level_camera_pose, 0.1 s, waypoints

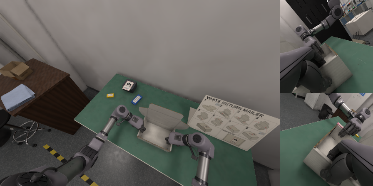R 222 756 98, 0 100 0, -96 0 28, 4, tips 16 37 123, 21 57 124, 5 55 123, -12 43 55, -28 40 51. L 5 751 187, 32 93 -18, -82 37 45, 12, tips 14 -35 122, 22 -63 125, 5 -61 125, -12 -43 56, -28 -40 51. Base. Camera 1649, 0 81 58, 100 0 0
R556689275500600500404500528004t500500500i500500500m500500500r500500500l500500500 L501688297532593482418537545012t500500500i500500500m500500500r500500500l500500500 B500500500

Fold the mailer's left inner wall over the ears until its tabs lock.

R555690274500600500404500528000t503524489i499489495m500491496r500500501 L501688297532593482418537545000t503478491i499515494m500511494l500500501 B500501500
